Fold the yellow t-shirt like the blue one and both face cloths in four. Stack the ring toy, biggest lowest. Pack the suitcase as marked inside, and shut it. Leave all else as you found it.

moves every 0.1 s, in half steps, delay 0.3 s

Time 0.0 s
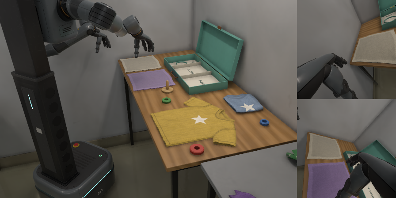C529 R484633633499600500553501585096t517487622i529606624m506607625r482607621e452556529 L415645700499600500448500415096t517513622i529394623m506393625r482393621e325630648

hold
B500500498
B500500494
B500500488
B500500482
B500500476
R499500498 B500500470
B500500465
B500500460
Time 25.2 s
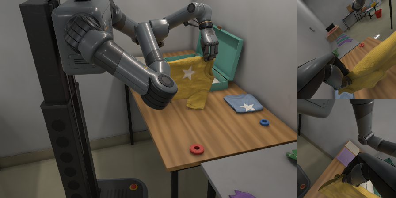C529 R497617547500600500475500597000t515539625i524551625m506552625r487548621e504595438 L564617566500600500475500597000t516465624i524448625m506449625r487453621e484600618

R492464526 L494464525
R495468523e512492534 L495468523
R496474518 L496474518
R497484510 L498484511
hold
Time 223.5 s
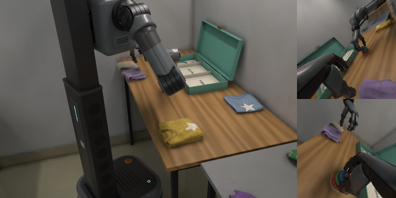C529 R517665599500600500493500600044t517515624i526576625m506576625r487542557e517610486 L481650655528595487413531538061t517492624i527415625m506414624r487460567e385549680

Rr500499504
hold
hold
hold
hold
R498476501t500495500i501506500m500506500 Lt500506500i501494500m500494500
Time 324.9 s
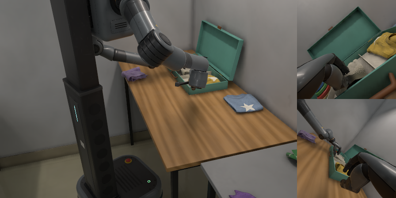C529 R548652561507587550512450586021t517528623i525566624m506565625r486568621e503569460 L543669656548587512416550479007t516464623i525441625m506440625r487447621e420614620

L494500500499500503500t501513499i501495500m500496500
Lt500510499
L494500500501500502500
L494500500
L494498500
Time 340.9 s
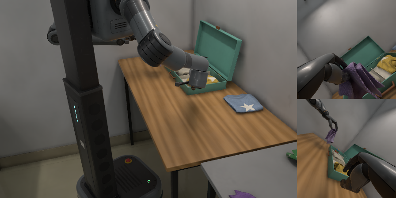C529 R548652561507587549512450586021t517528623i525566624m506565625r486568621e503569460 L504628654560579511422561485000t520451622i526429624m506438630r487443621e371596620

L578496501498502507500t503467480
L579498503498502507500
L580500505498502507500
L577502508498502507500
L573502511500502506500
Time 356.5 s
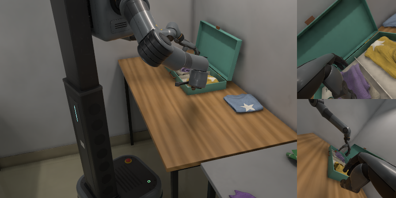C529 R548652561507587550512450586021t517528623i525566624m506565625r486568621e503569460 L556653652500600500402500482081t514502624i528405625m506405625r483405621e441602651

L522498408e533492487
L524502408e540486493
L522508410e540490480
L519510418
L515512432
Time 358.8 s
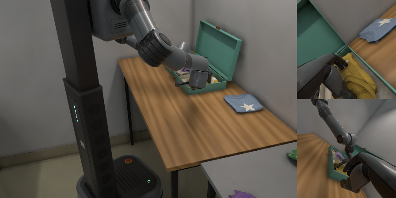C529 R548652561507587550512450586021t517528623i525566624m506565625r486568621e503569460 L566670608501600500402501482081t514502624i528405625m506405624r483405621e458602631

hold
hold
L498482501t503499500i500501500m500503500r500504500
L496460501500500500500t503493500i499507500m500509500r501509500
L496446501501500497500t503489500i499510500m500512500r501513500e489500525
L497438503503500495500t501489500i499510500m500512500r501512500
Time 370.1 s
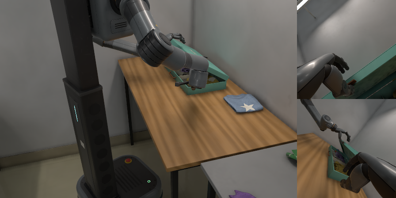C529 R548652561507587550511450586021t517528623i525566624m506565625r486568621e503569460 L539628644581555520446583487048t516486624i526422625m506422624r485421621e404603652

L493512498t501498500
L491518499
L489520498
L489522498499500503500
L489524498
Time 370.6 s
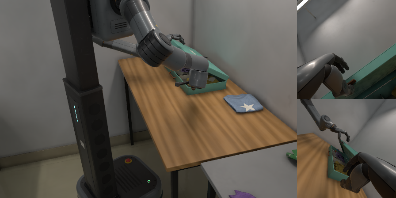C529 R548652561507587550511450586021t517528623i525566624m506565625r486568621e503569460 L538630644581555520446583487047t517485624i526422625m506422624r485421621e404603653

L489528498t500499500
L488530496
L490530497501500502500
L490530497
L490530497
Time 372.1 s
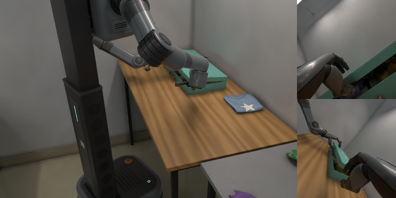C529 R548652561507587550512450586021t517528623i525566624m506565625r486568621e503569460 L531652642579558519443581486047t517485624i526422625m506422624r485421621e406603653

hold
Lt500499499
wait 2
L497506499
L494512500t500499500
L491518499
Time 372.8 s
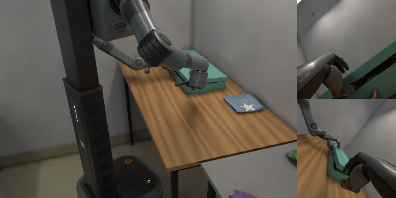C529 R548652561507587550512450586021t517528623i525566624m506565625r486568621e503569460 L531655642579559519443581486047t517485623i526422625m506422624r485421621e407603652

L491518499501500502500t500499501
L489514498499500504500
L486508496499500509500
L486502496497500510500t500499500
L490498497497500510500
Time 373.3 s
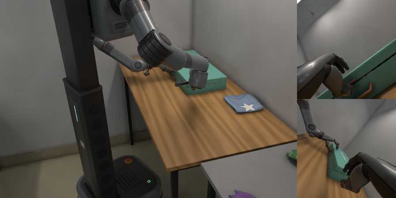C529 R548652561507587550512450586021t517528623i525566624m506565625r486568621e503569460 L529659641578559519443581486047t517485623i526422625m506422624r485421621e408604652

L495498497497500510500t500501500
L497498499497500510500
L501498502498500511500e487502486
L500498500498500511500
L500498500497500510500
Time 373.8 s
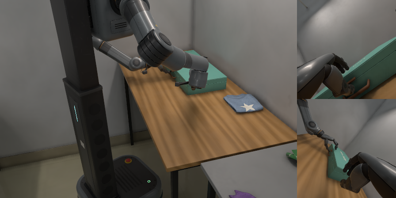C529 R548652561507587550512450586021t517528623i525566624m506565625r486568621e503569460 L526660640572567518435574483046t517484624i526422625m506422624r485421621e403603652

L502496499499500509500
L502498499499500509500
L502496499498500507500
L500498500498500507500
L501498502498500507500
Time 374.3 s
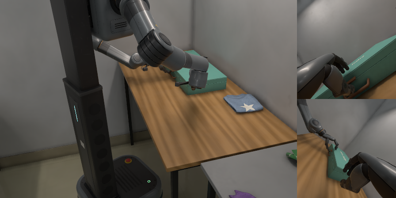C529 R548652561507587550512450586021t517528623i525566624m506565625r486568621e503569460 L526660640566574516429568482047t517485624i526422625m506422624r485421621e401603649

L501498502498500507500
L502498499498500507500
hold
hold
hold
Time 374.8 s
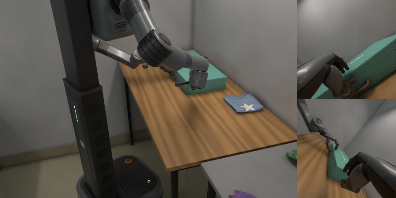C529 R548652561507587550511450586021t517528623i525566624m506565625r486568621e503569460 L526659641561578515424562481047t517485624i526422625m506422624r485421621e399605645

L501502502
L501506502
L500506500
L499506498
L499506498
L498506501
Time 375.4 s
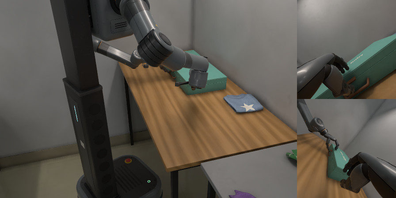C529 R548652561507587550511450586021t517528623i525566624m506565625r486568621e503569460 L527660641560579515424562481047t517485624i526422625m506422624r485421621e399605644

hold
hold
hold
R497494497500502500500t500494500i501506500m500507500r500504500 L498490501t500506500i501494500m500495500r499494500
R492488490t500488500i501512500m500512500r499510500e482490489 L496478501t500512500i501487500m500488500r499489500
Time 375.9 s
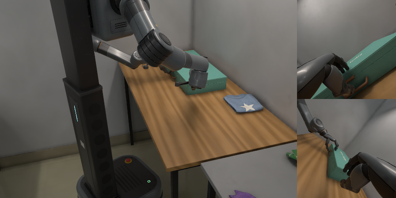C529 R548652561507587550511450586021t517528623i525566624m506565625r486568621e503569460 L526661640560579515424562481047t517485624i526422625m506421624r485421621e399605645

R489482485500504500500t500484500i502516500m500516500r499512500e473490488 L496468499t500516500i502484500m500484500r499484500
R485480482498504501500t500482500i502517500m500517500r499514500e472484486 L492464496t500517500i501484500m500483500r499484500
R485478480498504501500t500482500i502517500m500518500r499516500e476476485 L489462498t500517498i501485499m500484500r499486500
R485478480500504500500t500482500i502517500m500518500r498519500e478474486 L487462498501500502500m500489500r499488500
R485476480500504500500t500482499i502516500m500518500r498519499e474472486 L485460499499500504500i501495499
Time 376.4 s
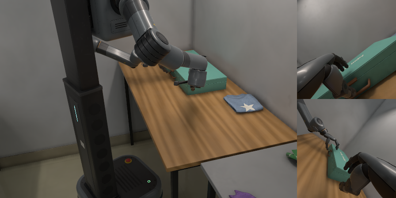C529 R547649559508587549513450586043t517517624i526577624m506577625r485577621e499567459 L526657641560579515423561481069t517495624i528409625m506410625r484411621e397605643

R484474478498504501500t500487498i501512499m500513500r499511499 L481458500497498505500
R482474477498506501500r499508499 L477460501497498505500m500499500
R482474477r500504500 L473460503500500506500t500501500
R484474478500504500500 L468464506500500506500
R484474478498506501500 L467466507498500507500
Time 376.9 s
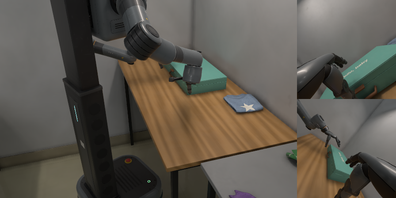C529 R543643553509587548517451586096t517490623i529604624m506605625r482603621e493560455 L522647640557581514422559480096t517512622i529394624m506394625r482393621e389604636

R482476479498506501500 L466468505498500507500
R485476480500504500500 L466470505500500506500
R485478482500504500500e439500502 L467474507499500504500
R486480484e394542517 L467476507499500504500
R489482485500502500500e378566533 L468480506499500504500
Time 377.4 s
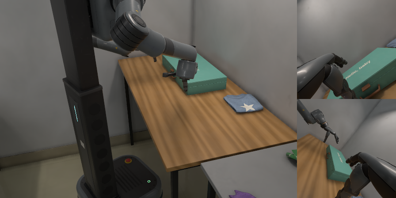C529 R538636547511588546521453585096t517487622i529606623m506607625r482607621e483551452 L513637641552584513418554479096t517513622i529395624m506393625r482393621e382597645

R491486486498504501500e402558540 L473484507
R496492493e446532527 L485492505499500503500
R501498497e482510510
hold
hold
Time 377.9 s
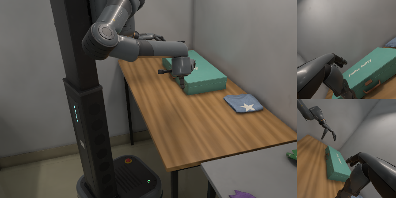C529 R535631542513588546524453585096t517487622i529606623m506607625r482607621e459561458 L504631643549586512416551479096t517513622i529395624m506393625r482393621e375588650

hold
hold
L498500501
hold
hold
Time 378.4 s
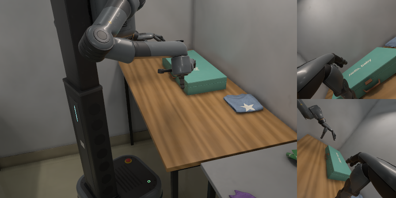C529 R535631542513588545524453585096t517487622i529606623m506607625r482607621e457562459 L504631643548587512416550479096t517513622i529395624m506393625r482393621e374587650

hold
hold
hold
hold
hold
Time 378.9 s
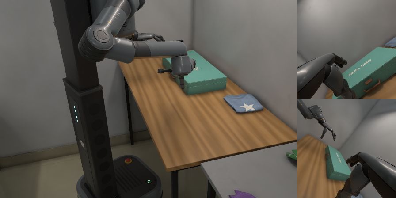C529 R535630542513588545524453585096t517487622i529606623m506607625r482607621e457562459 L504631643548587512416550479096t517513622i529395624m506393625r482393621e374587650

hold
hold
hold
hold
hold
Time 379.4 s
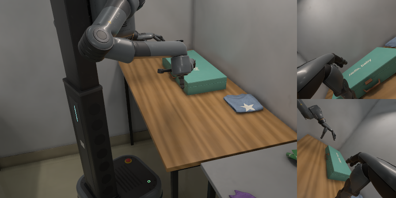C529 R535630542513588545524453585096t517487622i529606623m506607625r482607621e457562459 L504631643548587512416550479096t517513622i529395624m506393625r482393621e374587650

done
